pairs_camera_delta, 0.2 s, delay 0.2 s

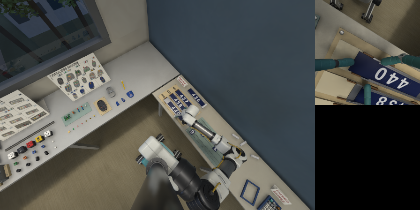R 217 107 1179, -11 21 97, -59 -80 11, 61, tips 0 -37 183, 32 18 184, -32 18 183. Base. Camera 1145, 0 -36 -93

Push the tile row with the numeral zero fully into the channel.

position x=-27 y=-34 z=+13 grip=-1 thumb thumb_x=+0 thumb_y=+1 thumb_z=+0 index index_x=+1 index_y=+0 index_z=+0 middle middle_x=+0 middle_y=+1 middle_z=+1 | base forward=+0 left=+0 turn_left=+0.0
